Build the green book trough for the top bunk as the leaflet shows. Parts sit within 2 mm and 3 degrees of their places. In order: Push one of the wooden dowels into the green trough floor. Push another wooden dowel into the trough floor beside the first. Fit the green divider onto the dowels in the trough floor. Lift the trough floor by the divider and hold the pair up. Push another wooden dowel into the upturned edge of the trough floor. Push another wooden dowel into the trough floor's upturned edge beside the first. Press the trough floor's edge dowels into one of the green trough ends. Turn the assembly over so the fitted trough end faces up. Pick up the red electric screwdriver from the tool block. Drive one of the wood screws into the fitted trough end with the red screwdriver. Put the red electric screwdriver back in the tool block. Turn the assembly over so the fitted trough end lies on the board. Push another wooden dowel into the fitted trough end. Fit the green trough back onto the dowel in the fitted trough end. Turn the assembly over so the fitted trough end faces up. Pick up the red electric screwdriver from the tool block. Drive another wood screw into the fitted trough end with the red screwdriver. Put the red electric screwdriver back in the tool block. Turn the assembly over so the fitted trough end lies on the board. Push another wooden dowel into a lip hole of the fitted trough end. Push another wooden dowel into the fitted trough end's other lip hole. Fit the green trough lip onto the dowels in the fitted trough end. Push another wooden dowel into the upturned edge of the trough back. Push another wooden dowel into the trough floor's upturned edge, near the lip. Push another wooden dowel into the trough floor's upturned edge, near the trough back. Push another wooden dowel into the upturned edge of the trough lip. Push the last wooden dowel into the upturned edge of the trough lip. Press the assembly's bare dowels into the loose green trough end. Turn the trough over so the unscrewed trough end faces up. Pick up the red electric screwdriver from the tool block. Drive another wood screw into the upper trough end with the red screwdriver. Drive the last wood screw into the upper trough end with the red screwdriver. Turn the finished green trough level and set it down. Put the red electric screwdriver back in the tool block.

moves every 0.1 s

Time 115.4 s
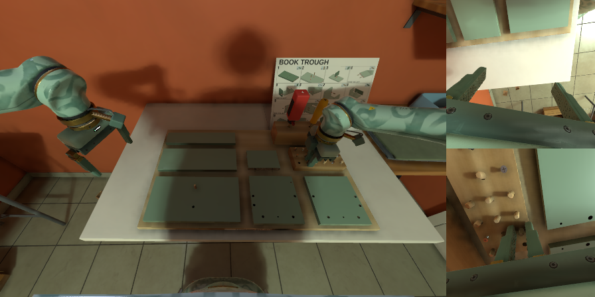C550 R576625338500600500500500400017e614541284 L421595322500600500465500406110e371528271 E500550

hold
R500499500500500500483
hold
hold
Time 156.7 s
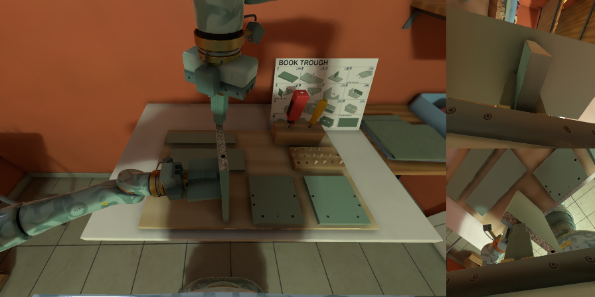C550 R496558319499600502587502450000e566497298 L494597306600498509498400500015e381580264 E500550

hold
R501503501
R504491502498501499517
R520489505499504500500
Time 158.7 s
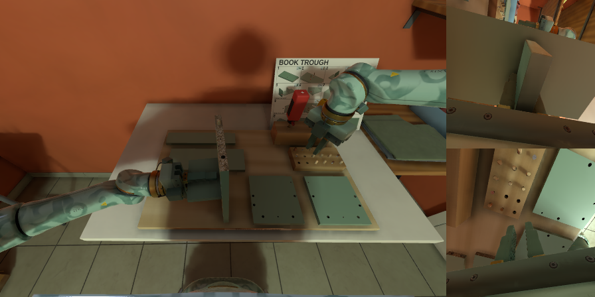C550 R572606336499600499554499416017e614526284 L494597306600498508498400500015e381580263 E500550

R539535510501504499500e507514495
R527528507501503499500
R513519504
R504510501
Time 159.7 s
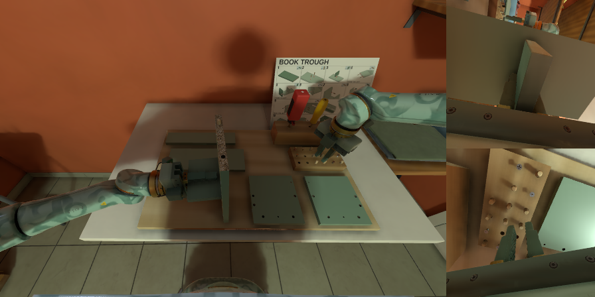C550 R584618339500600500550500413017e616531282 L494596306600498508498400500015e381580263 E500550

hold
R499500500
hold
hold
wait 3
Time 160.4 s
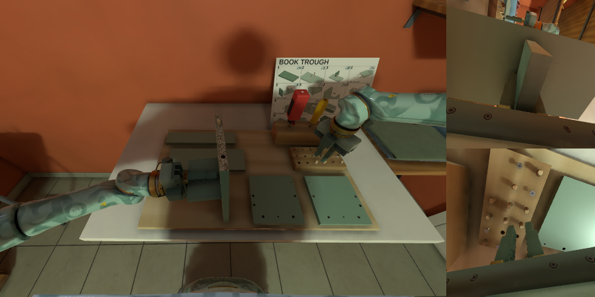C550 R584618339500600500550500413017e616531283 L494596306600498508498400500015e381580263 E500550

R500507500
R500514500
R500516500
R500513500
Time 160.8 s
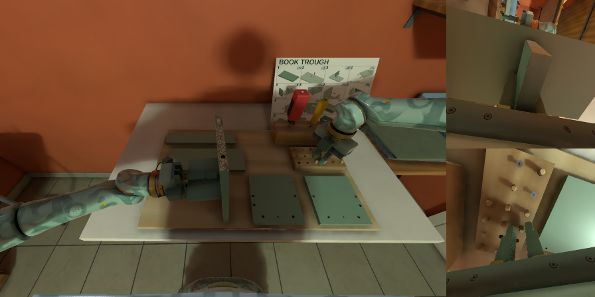C550 R583623339500600500550500413017e615533284 L494596305600498508498400500015e381580263 E500550

R500507500
hold
hold
R500500500500500501483
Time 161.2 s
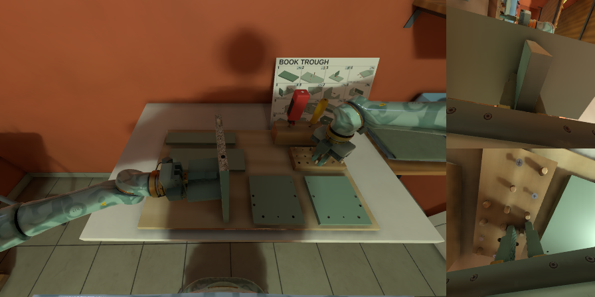C550 R583625339500600500550500413017e615534284 L494596306600498508498400500015e381580263 E500550

hold
hold
hold
R500494500
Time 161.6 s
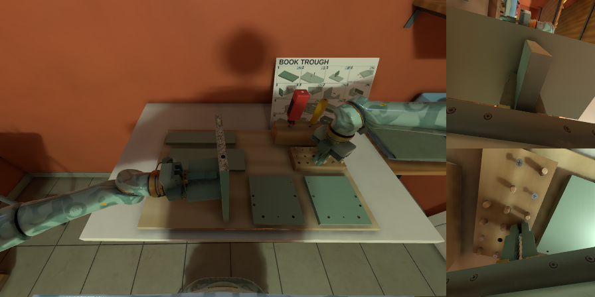C550 R583625339499600500550500413006e615534284 L494596306600498508498400500015e381580263 E500550

R500483499
R493472496
R482464491
R472461487
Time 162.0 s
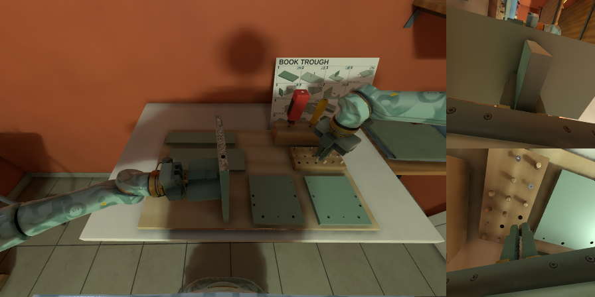C550 R580614337499600500550501413006e617529282 L494596306600498508498400500015e381580263 E500550

R466463483
R463465481
R462466481499500499500
R461467481
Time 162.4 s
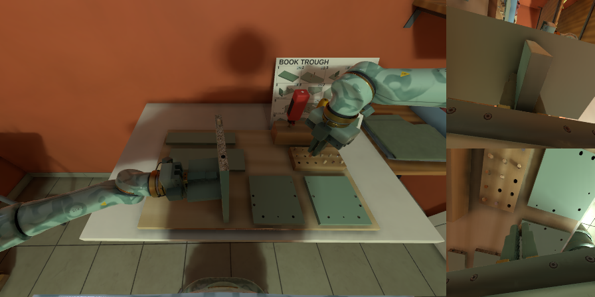C550 R565599330500600501550500413006e615521282 L494596306600498508498400500015e381580263 E500550

R461468481
R461468480
R461468480
R461468480e479478509
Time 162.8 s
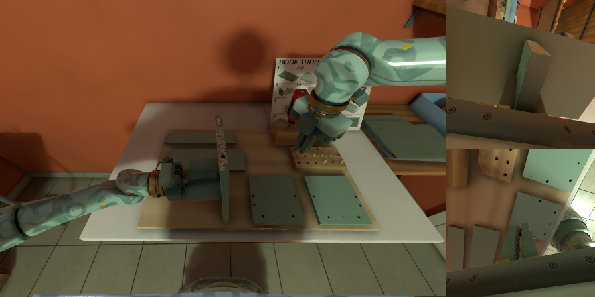C550 R550586323500600500550500413006e608513285 L494596306600498508498400500015e381580263 E500550

R461469479
R461469479
R461469480
R461468481
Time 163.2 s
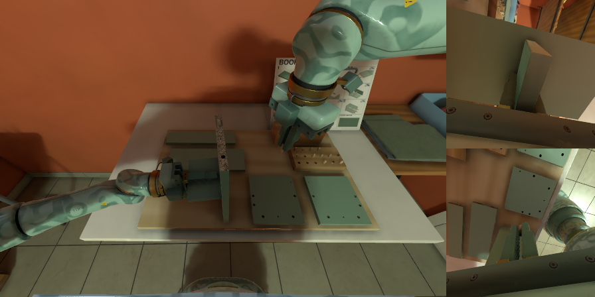C550 R533573314500600500550500413006e598505289 L494596306600498508498400500015e381580263 E500550

R461468480
R461468480
R461469480
R459472480
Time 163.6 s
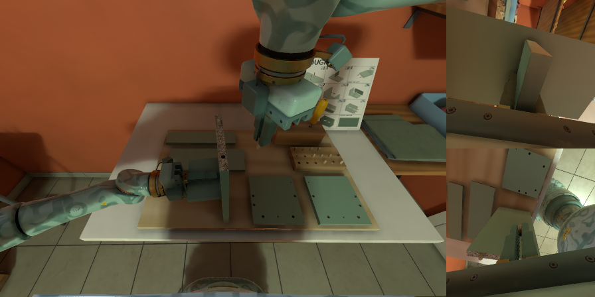C550 R516559306500600500550500413006e585496291 L494596306600498508498400500015e381580263 E500550

R457478480
R464488483
R478500490
R491506497
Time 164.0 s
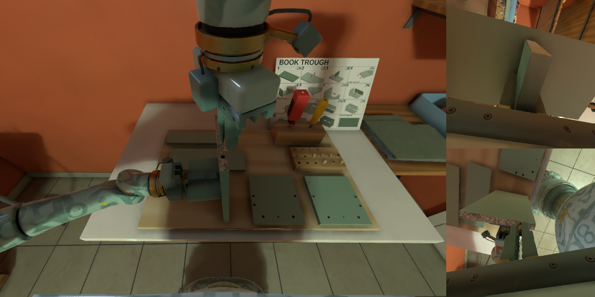C550 R500551298500600500550500413006e572492293 L494596306600498508498400500015e381580263 E500550

R498504500
R500501500
hold
hold
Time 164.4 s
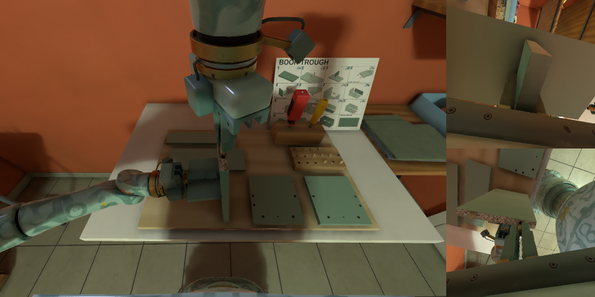C550 R499553298500600500550500413006e571493294 L494596306600498508498400500015e381580263 E500550

hold
R500503500
R499506501
R499507501
R500505500
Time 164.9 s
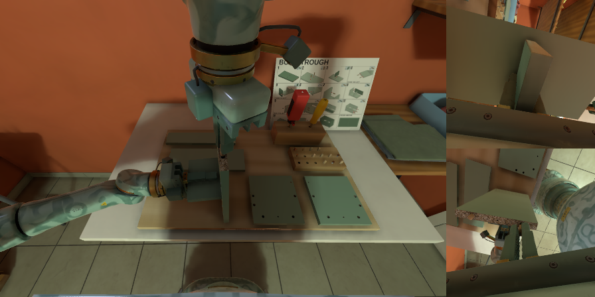C550 R498555298500600500550500413006e571494294 L494596306600498508498400500015e381580263 E500550

R501505500
R501505500
R500503500
hold
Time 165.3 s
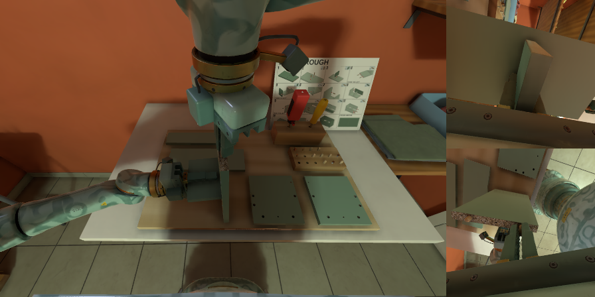C550 R499557298500600500550500413006e571495295 L494596306600498508498400500015e381580263 E500550

hold
hold
hold
R500501501500500500510
R500501501500500500508
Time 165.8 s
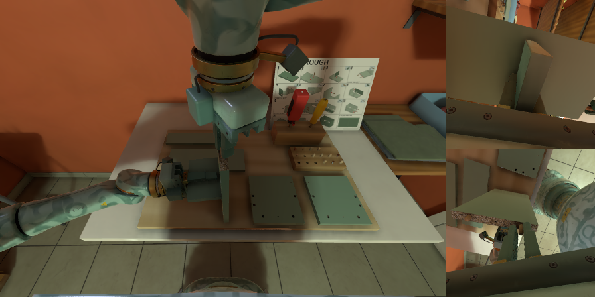C550 R499557298500600500550500413016e571495295 L494596306600498508498400500015e381580263 E500550

hold
hold
R501495500
R500487500
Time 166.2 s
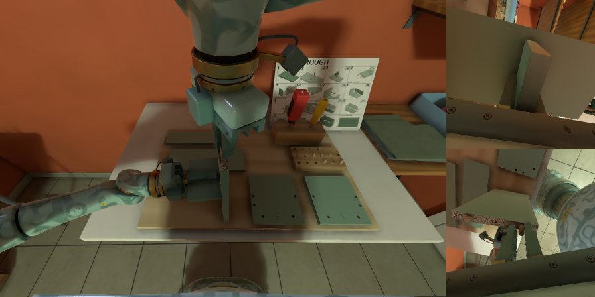C550 R499556298500600500550500413014e571494295 L494596306600498508498400500015e381580263 E500550

R500485499
R500492499
hold
hold
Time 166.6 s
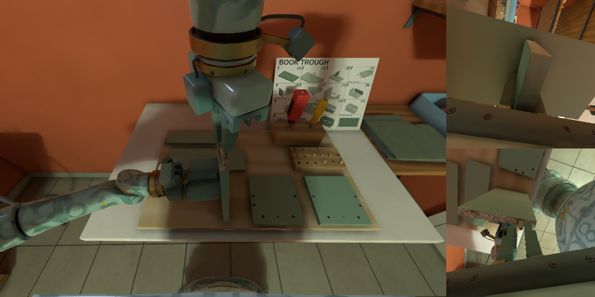C550 R499552298500600500550500413014e571493294 L494596306600498508498400500015e381580263 E500550

R500500500500500500486
hold
hold
hold
R500500499
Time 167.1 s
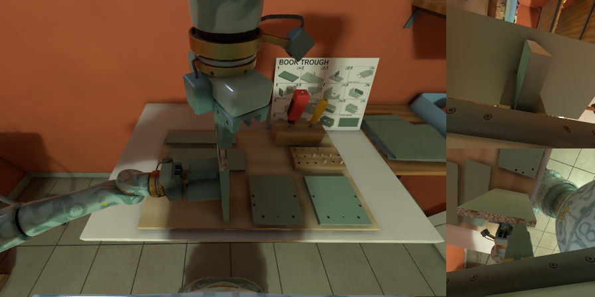C550 R498552298500600500550500413000e571493294 L494596306600498508498400500015e381580263 E500550

R500501496
R500505495
R500510498
R500514500
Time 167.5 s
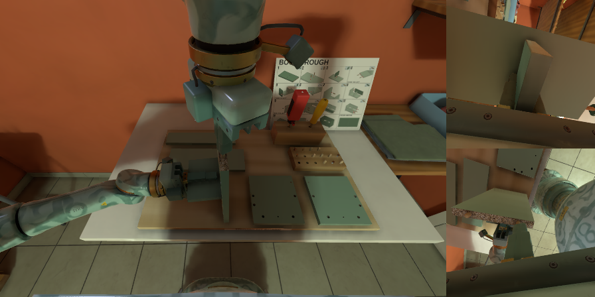C550 R498554296500600500550500413000e571493294 L494596306600498508498400500015e381580263 E500550

R500516500
R500520500
R501523500
R501522500
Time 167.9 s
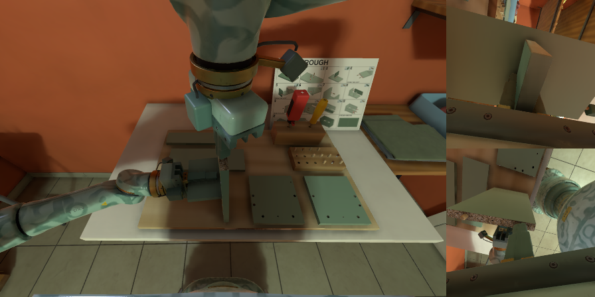C550 R498557297499600501550501413000e570495296 L494597306600498508498400500015e381580263 E500550

R502519501
R500500502500500500510 L500500502500500500500
R500500502500500500505
R500500501 L500500501
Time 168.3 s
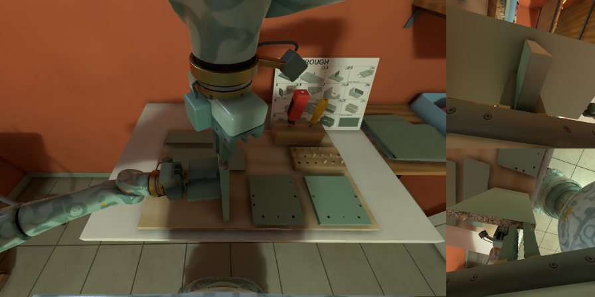C550 R498557297499600501550502413010e570495295 L494596306600498509498400500015e381580263 E500550

hold
hold
hold
hold
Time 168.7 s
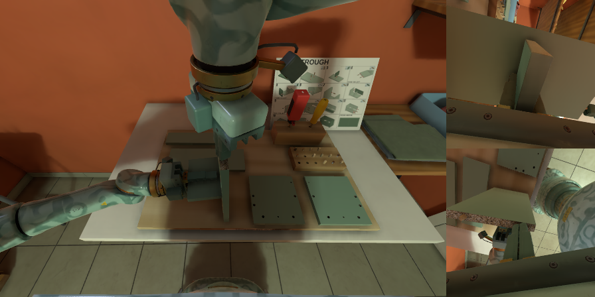C550 R498558296499600501550501413000e570495295 L494596306600498509498400500015e381580263 E500550

R518495504500500500540
R535494509501500500540
R543508510501500501540
R542526510500500500540
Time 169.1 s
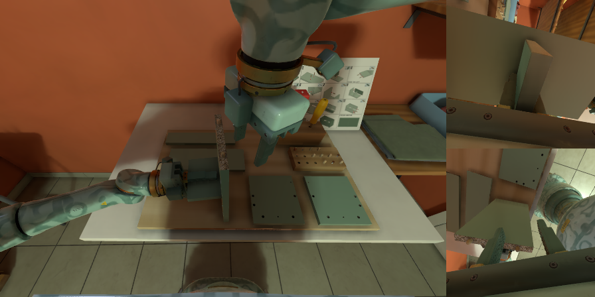C550 R512560300498600502550503413069e582496293 L494596306600498509498400500015e381580263 E500550

R537538510500500499540
R532544509500500499529
R528547508
R524548508
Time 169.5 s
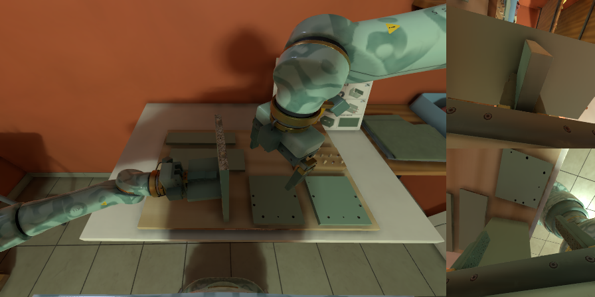C550 R525579304499600501550502413110e595507292 L494596306600498509498400500015e381580263 E500550

R521550507
R520551507499500499500
R518551507
R517552506
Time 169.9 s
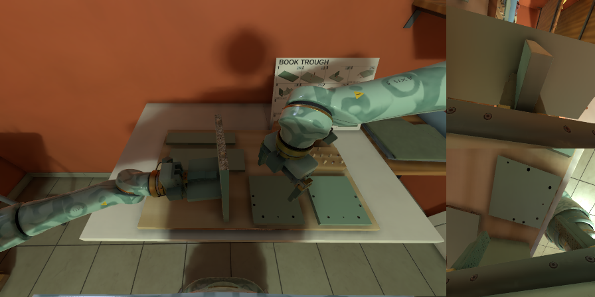C550 R534602307500600500550500413110e600519294 L494596306600498509498400500015e381580263 E500550

R516552505500500500500
R514550505
R509538504e498520503
R504524501
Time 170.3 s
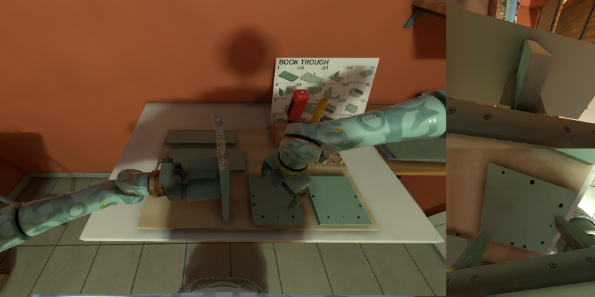C550 R538619308500600500550500413110e601531295 L494596306600498509498400500015e381580263 E500550

R501510500
hold
hold
hold
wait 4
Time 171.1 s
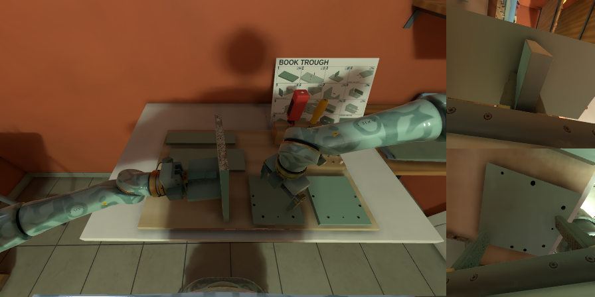C550 R539622308500600500550500413110e601532295 L494597306600498508498400500015e381580263 E500550

R501512497
R502522496
R502524497
R500519500500501500500
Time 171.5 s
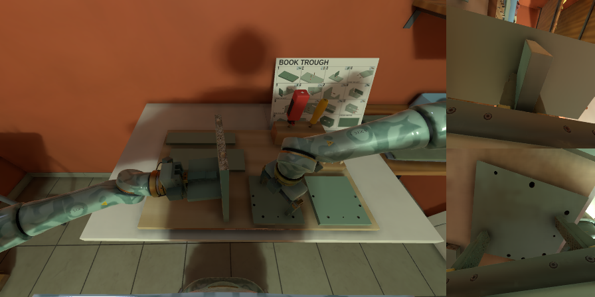C550 R539629307500600500550500413110e601537296 L494597306600498509498400500015e381580263 E500550

R497511505
R495511511
R493511516500500500500
R495511514500498500500
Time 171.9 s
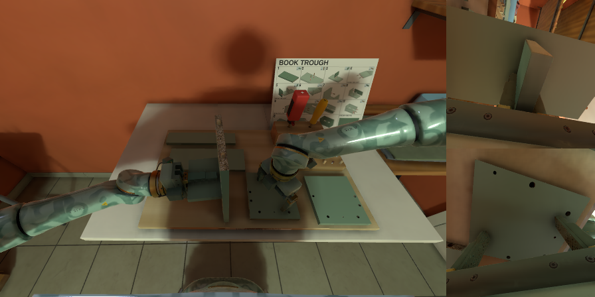C550 R537630312500600499550499413110e598537298 L494597306600498508498400500015e381581263 E500550

R499511507500486500500
R501511502500473500500
R502511500500466500500
R502511499500464500500
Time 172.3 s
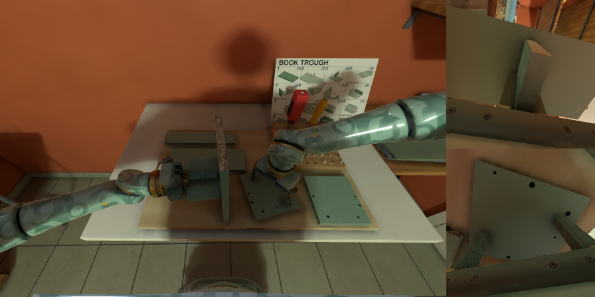C550 R536630314500600499571500429110e595535300 L494597306600498508498400500015e381580263 E500550

R502511499500464500500
R502511499500464500500
R502511500500463500500
R502511500500466500500e499505501
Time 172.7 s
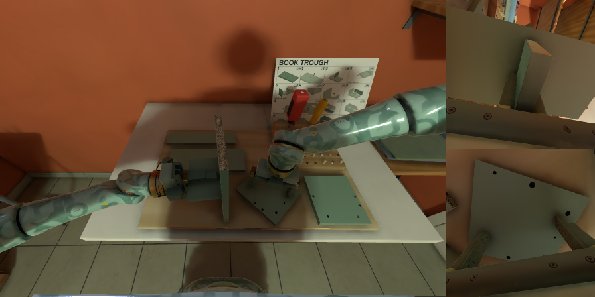C550 R536630314500600500598500480110e593532301 L494597306600498508498400500015e381580263 E500550

R502511499500478500500e501509500
R502508499
R501491498500497500500
R501474498
